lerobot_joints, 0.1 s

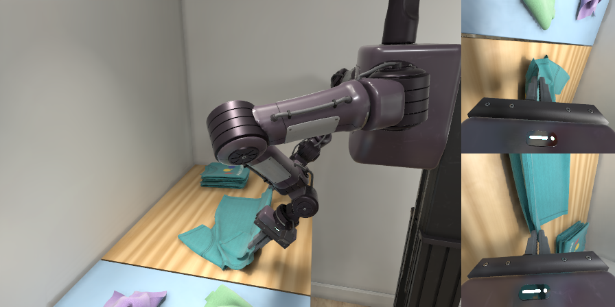R joints 64 73 -124 126 14 -48 -5, 399 -233 71, 64 5 -77, 76 7 64, 3. L joints 84 32 -137 126 -45 -72 86, 366 155 71, 64 5 -77, 77 7 64, 4. Torso joints 790. Base. Camera 165 847 610, 33 -88 -34, -94 -34 -3
{"right_j1.pos": 63.8, "right_j2.pos": 72.6, "right_j3.pos": -123.8, "right_j4.pos": 125.9, "right_j5.pos": 13.6, "right_j6.pos": -48.0, "right_j7.pos": -4.8, "right_grip.pos": 3, "left_j1.pos": 83.7, "left_j2.pos": 32.3, "left_j3.pos": -137.0, "left_j4.pos": 126.0, "left_j5.pos": -45.2, "left_j6.pos": -71.5, "left_j7.pos": 86.3, "left_grip.pos": 3, "t1.pos": 790.2, "forward.pos": 0.0, "left.pos": 0.0, "turn_left.pos": 0.0}

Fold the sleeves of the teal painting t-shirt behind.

{"right_j1.pos": 57.7, "right_j2.pos": 71.6, "right_j3.pos": -124.3, "right_j4.pos": 124.4, "right_j5.pos": 23.2, "right_j6.pos": -47.0, "right_j7.pos": -11.4, "right_grip.pos": 0, "left_j1.pos": 80.9, "left_j2.pos": 29.0, "left_j3.pos": -139.9, "left_j4.pos": 124.5, "left_j5.pos": -42.3, "left_j6.pos": -74.6, "left_j7.pos": 87.5, "left_grip.pos": 0, "t1.pos": 790.6, "forward.pos": 0.0, "left.pos": 0.0, "turn_left.pos": 0.0}
